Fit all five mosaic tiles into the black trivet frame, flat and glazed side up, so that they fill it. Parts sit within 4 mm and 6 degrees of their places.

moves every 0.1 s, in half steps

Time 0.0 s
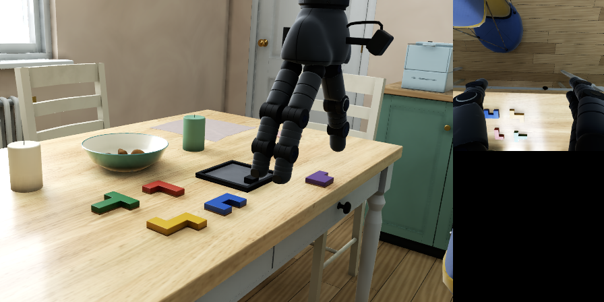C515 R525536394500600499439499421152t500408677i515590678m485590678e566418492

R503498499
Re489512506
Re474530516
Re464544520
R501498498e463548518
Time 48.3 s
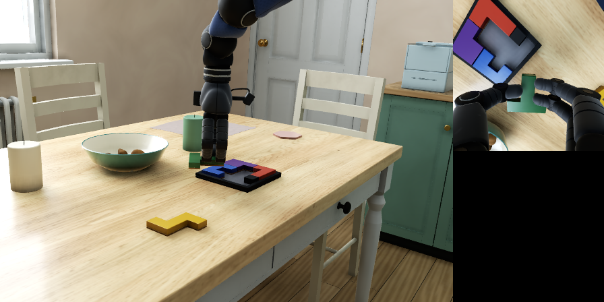C515 R494573502499600500513500401018t500478659i515519660m485519660e594429485

R571498550503412499500e543482517
R567500548503416499500e547498538
R560508545500424500500e545512548
R552518536500434500500e537520547
R534524522501456498500e524530544
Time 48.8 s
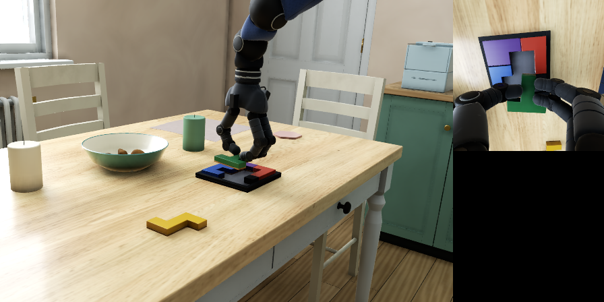C515 R511576514499600499575501434018t500478659i515519660m485519660e606427493

R514524508501480498500e509538542
R503516499e501532530
R499506497
R499498497502500501500
hold
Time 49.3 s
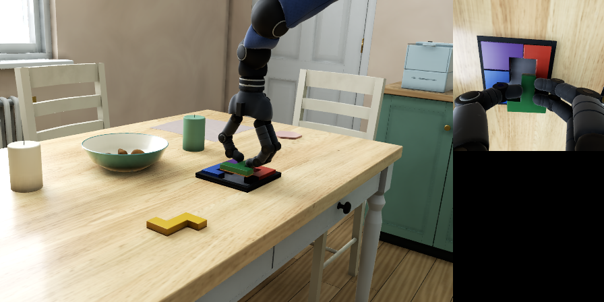C515 R513580516499600500581501441018t500478659i515519660m485519660e608432499

R501496496
hold
hold
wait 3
R499500497498500499500
R498504499e499524519
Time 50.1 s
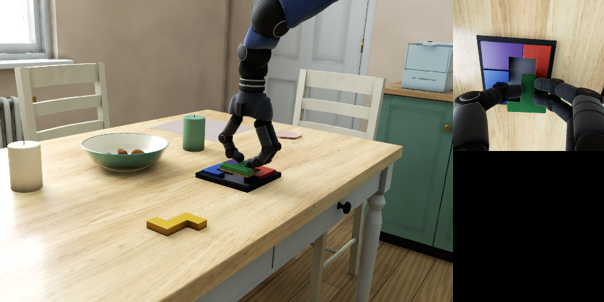C515 R513580516499600500581500441018t500478659i515519660m485519660e608432499

R500508500e500530526
R501508498e502530527
R499506497e500526522
R500506496e500526522
R501510498e500528522
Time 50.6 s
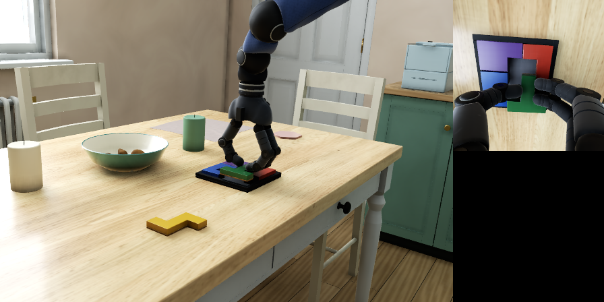C515 R513583516499600499581500441018t500478659i515519660m485519660e609438504

R499510497e500530522
R499508497e501528520
R499504497e502524518
Re499518513
hold
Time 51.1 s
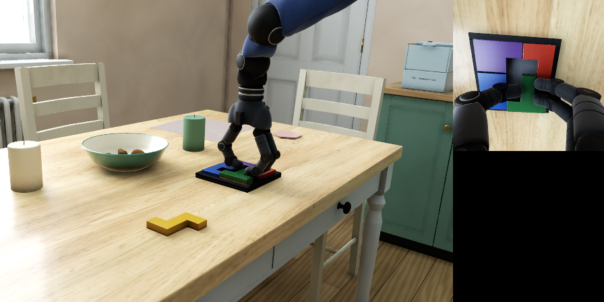C515 R513585516499600499581500441018t500478659i515519660m485519660e610443509

hold
hold
Rt500509495i500491495m500491495
hold
R500496496
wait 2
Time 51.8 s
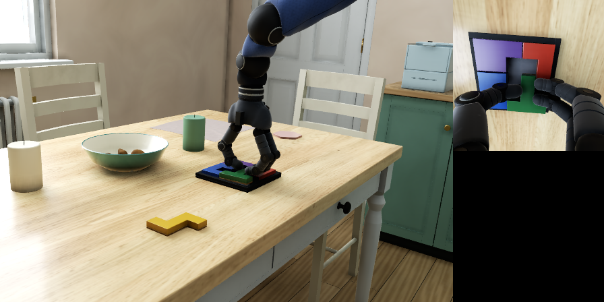C515 R513585516499600499581500441018t500478659i515519660m485519660e610443509

hold
Rt500505497i500496498m500496498
Rt500500499i500499500m500499500
Rt500498500i500502500m500502500
Rt500497500i500503500m500503500
Rt500496500i500505500m500505500
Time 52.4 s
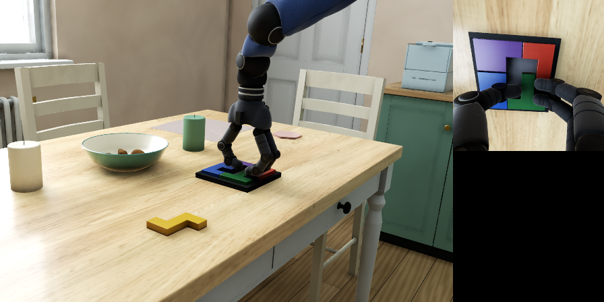C515 R513585516499600499581500441021t500476659i515520660m485520660e610443509

Rt500498500
hold
hold
Rt500501500
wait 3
R499480497e505510509
